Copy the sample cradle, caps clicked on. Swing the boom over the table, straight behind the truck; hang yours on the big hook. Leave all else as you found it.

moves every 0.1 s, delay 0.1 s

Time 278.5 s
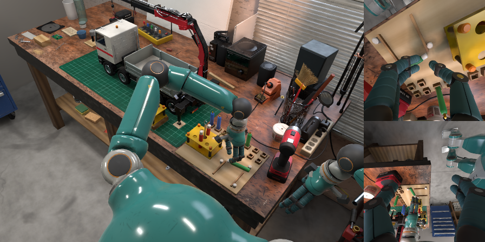C543 R584684370475594523434500425110t500436646i512563647m488563647e630641289 L547715430500600500466500594018t500518646i512483647m488483647e477633446

hold
hold
hold
L500502500
L501504500
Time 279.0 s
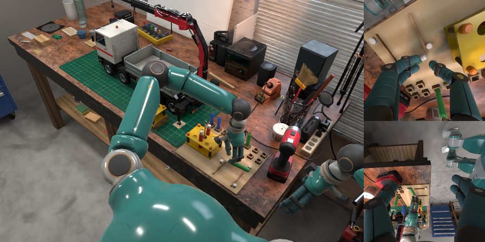C543 R584684370475594523434500425110t500436646i512563647m488563647e630641289 L547716430500600500466500594018t500518646i512483647m488483647e478634446

L501505500
L500504500
L500504500
L500500500
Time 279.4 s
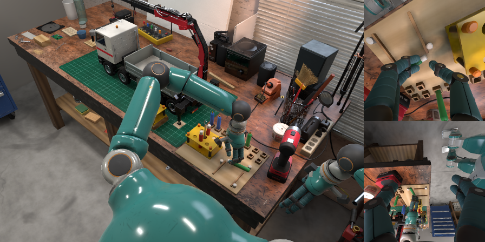C543 R584684370475594523434500425110t500436646i512563647m488563647e630641289 L547717430500600500466500594018t500518646i512483647m488483647e478635446

hold
hold
hold
hold
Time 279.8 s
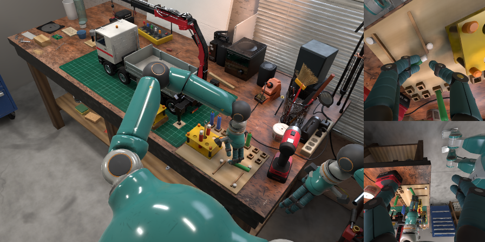C543 R584684370475594523434500425110t500436646i512563647m488563647e630641289 L547717430500600500466500594018t500518646i512483647m488483647e478635446

hold
L500493500t500502500i500499500m500498500
L501487499500502499500
L503486497500510493500
